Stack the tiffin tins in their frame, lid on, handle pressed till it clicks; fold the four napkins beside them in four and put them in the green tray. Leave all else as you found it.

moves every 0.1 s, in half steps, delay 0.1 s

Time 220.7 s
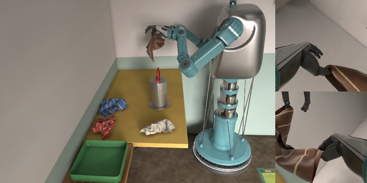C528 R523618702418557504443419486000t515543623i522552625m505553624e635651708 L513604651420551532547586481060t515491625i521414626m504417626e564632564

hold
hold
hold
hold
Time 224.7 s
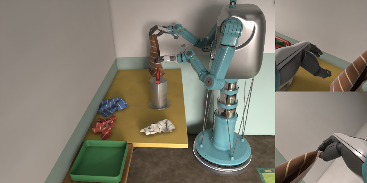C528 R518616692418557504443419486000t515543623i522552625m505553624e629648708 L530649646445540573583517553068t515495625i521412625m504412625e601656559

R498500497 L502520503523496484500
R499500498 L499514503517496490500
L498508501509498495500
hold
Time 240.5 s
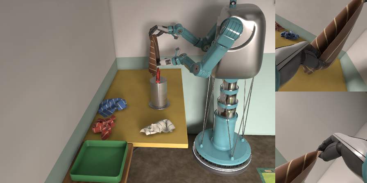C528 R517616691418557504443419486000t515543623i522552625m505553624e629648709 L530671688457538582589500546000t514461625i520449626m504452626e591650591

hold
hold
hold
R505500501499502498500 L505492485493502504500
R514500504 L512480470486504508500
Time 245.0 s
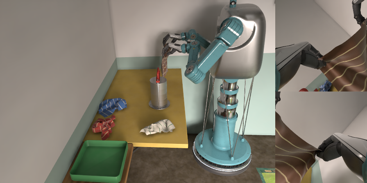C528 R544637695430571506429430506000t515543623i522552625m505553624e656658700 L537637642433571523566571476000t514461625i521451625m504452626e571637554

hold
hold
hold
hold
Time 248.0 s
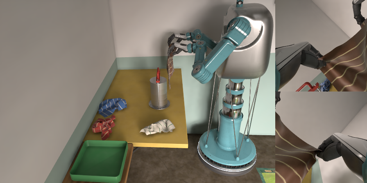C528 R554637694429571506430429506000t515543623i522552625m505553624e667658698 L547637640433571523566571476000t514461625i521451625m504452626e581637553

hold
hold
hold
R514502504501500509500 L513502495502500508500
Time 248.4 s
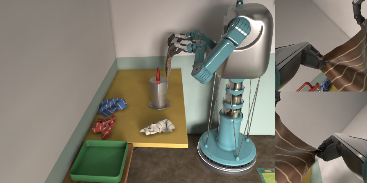C528 R554637694429571506430429506000t515543623i522552625m505553624e667658698 L547637640433571523566571476000t514461625i521451625m504452626e581637553

R528504509500500516500 L526504489506500515500
R543508510501500521500 L540508486508500521500
R549514508502500522500 L545514485508500521500
R544518504502500515500 L542520489505502513500
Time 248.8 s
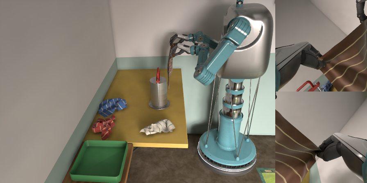C528 R559638695423563506437423506000t515543623i522552625m505553624e676658697 L551638638427563526559578479000t514461625i521451625m504452626e584640550

R535522500501500506500 L533522492501500506500
R525524499 L525524495e512508497
R515528498 L515528498500500500500
R496530500501500497500 L496530500500500496500
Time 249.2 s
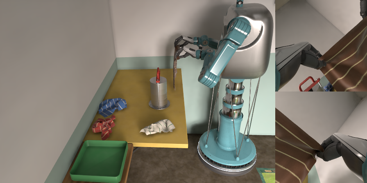C528 R567642695419558507443418505000t515543623i522552625m505553624e689656694 L559642636423557527554582481000t514461625i521451625m504452626e589643548

R474532504500500493500 L474532504498500492500
R459526506499500491500 L459526506497500490500
R452522505498500489500 L450522506497500490500
R450524506498500489500 L449524507497500490500e478484499
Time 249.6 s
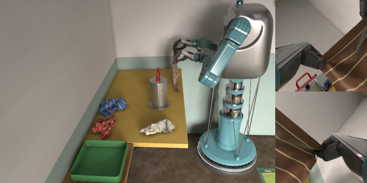C528 R563648696421561507439421505000t515543623i522552625m505553624e685657694 L555648637426561527558579479000t514461625i521451625m504452626e589642547

R449530507498500489500 L449528507498500492500
R449534507499500491500 L450534506498500492500
R449536507500500493500 L450536506499502494500
R450540506499500494500 L450538506499502494500
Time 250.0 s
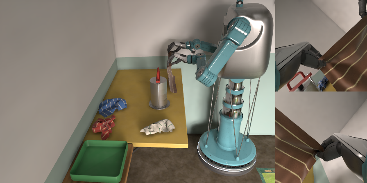C528 R552655698426566506434425506000t515543623i522552625m505553624e674658697 L544655639429566525563575478000t514461625i521451625m504452626e585640548

R450540506500500496500 L450540506497500495500
R450540506500500496500 L450540506497500495500e487494513
R452542505500500493500 L450542506499500494500e487492513
R454544504500500493500 L452544505499500494500e490496515
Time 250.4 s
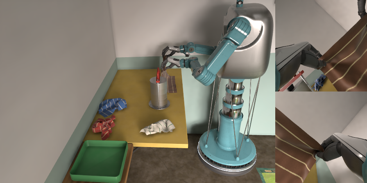C528 R541663699428569506431428506000t515543623i522552625m505553624e664658697 L533663640432569524565572476000t514461625i521451625m504452626e583639549

R455544506499500494500 L455544506499500494500e491498517
R456544508499500494500 L455544506499500494500
R456544508500500493500 L455544506498500492500
R455546506500500493500 L456546505498500492500
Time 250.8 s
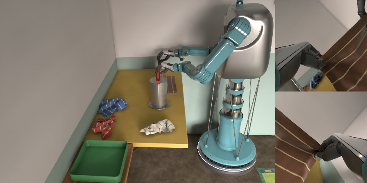C528 R531673700432573506427431506000t515543623i522552625m505553624e654656697 L523673641435573523568569476000t514461625i521451625m504452626e581638553

R459546506499500494500 L459546506497500495500
R467538503499500494500 L468538505498500497500
R477528504 L478526502498500497500
R488514503 L489514502
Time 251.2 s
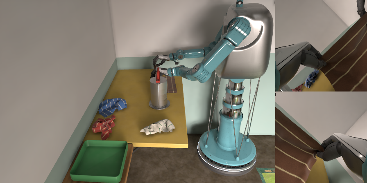C528 R523683701435576505424435506000t515543623i522552625m505553624e643653697 L514683643438576522571565474000t514461625i521451625m504452626e581639559

hold
L500500500
hold
hold
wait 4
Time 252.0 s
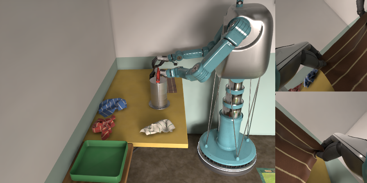C528 R521685702436576505424436506000t515543623i522552625m505553624e641652697 L513685643439576521572564474000t514461625i521451625m504452626e581639560

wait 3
R512502497 L515502498
R526506496 L533504497500498500500e508506490
R540510497 L550508494501496502500e515512491
R548514495501500502500 L558512491501494502500e522518490
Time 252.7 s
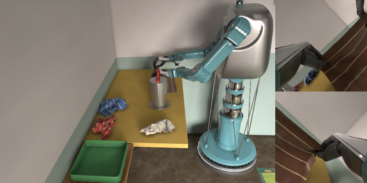C528 R525685701436576505424435506000t515543623i522552625m505553624e644654696 L518685642439576521572565475000t514461625i521451625m504452626e581640559

R553518495500500504500 L560516492501496502500e526520489
R553520495 L559520493e527518491
R551524496 L557524494501500502500e526518494
R550528494501500502500 L555528495502500503500e526518496
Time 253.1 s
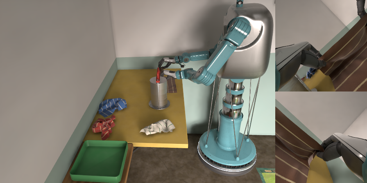C528 R536689700434575505425434506000t515543623i522552625m505553624e655657695 L530689640438576520572566477000t514461625i521451625m504452626e587644557

R548530495 L551528496
R545532494 L548530495
R541532494 L544532495
R536532495 L538532494
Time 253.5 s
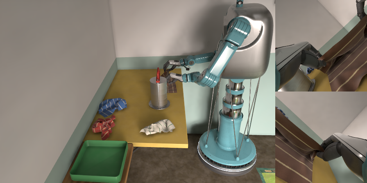C528 R546696699434575506426433506000t515543623i522552625m505553624e664659693 L541695639437574521571567478000t514461625i521451625m504452626e592647556

R535534496 L535532496
R532534495 L533532497
R526528496 L524526497
R518522499 L519524496
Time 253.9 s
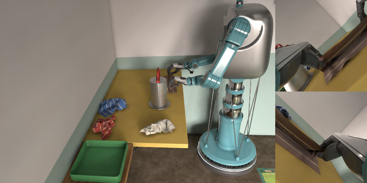C528 R553703698434575506426433506000t515543623i522552625m505553624e670659690 L548702638437574521571567478000t514461625i521451625m504452626e597650557

R512518497 L513518499
R508512498 L509512499
R504506500 L504506500
hold
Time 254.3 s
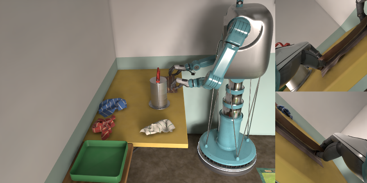C528 R556706697434575506426433506000t515543623i522552625m505553624e671659689 L551705638436574521571567478000t514461625i521451625m504452626e599652558

hold
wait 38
R492500502
R486500504
R484500505 L497500499
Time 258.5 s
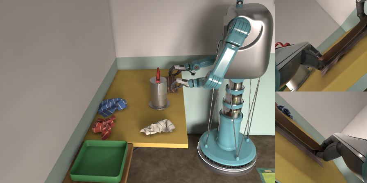C528 R555706698434575506426434506000t515543623i522552625m505553624e671659690 L551705638437574521571567478000t514461625i521451625m504452626e600652558

R486498504
R490494503t501506498i499495498m500499499 L497496499t502486495i499506497m501502498
R497492502t501499500i499501499m499502500 L498494501t501492498i499502499m500499499
R502490503t500488502i499510501m499510501 L502490499t501502499i500492500m500491500
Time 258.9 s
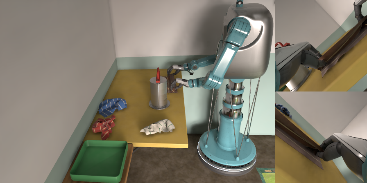C528 R552705698434575506426433506000t515543623i522552625m505553624e668659690 L551705638437575521571567478000t514461625i521451625m504452626e599651558

R509488504t500492502i499505500m500505501 L510490497t501497499i500495501m500496499
R521490504t500487502i500510501m500509501 L521494497t502503499i500491500m500492500e501500495
R534494506t500496500i500503500m500502500 L530496496t501501500i500496500m500498500
R542496505t500494500i500506500m500506500 L534496491t500507500i500493499m500493500
